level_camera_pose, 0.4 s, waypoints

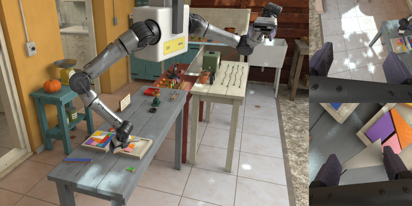R -212 861 1290, -29 87 41, 82 0 57, 79. L 510 259 1338, -50 57 -65, -78 1 62, 94. Base. Camera 1801, 0 42 91, 100 1 0
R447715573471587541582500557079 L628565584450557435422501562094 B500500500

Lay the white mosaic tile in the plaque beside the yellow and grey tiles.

R456715592501587550600500498069
